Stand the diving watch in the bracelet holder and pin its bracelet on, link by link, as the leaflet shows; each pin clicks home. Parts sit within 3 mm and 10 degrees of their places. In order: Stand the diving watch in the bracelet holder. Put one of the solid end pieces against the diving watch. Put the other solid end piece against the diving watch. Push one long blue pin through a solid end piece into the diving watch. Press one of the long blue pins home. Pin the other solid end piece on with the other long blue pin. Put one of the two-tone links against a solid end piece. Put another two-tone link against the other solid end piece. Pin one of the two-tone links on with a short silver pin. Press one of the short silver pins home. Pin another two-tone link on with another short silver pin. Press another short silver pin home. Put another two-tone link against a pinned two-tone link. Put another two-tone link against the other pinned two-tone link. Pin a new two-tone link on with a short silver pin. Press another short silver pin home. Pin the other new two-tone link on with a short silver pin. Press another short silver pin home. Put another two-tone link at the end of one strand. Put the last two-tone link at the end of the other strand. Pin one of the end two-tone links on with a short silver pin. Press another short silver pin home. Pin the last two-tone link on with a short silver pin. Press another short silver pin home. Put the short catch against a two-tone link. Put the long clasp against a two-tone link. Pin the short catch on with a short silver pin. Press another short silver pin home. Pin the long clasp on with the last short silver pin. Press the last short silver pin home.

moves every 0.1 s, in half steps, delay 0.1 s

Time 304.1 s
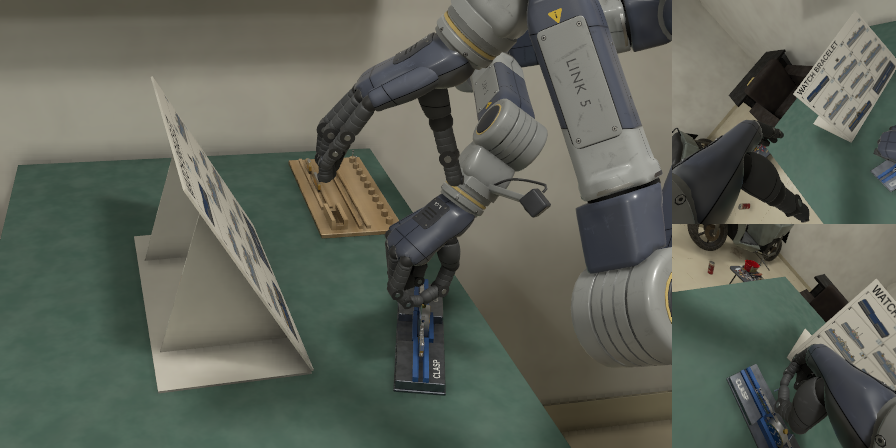C526 R531648496499600503409501458000t518539606i520552608m506544568r490541560l478540555e557592585 L517585453500600500599500484096t515512623i521394624m504394625r487393622l472396602e568596411

R504508501
R506518502
R508526500
R506528502
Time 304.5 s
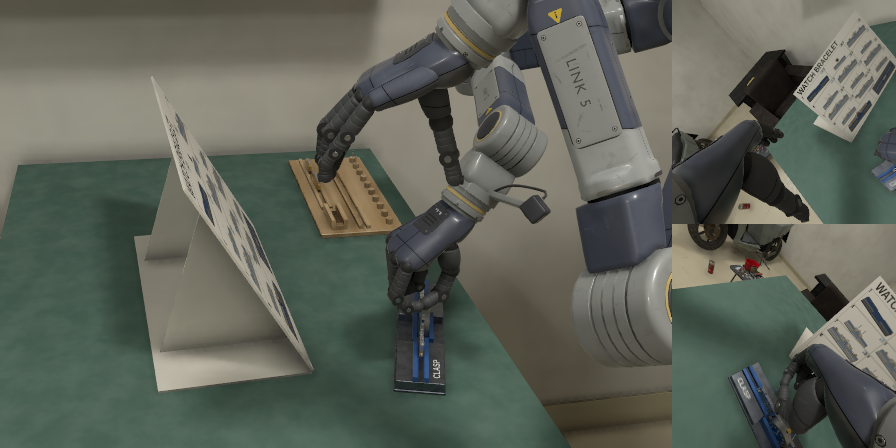C526 R532651496499600503409501458000t518539606i520552608m506544568r490541560l478540555e558594584 L517585453500600500599500484096t515512623i521394624m504394625r487393622l472396602e568596411

R504522501
R503516503e501502498
R504512501
R502508501
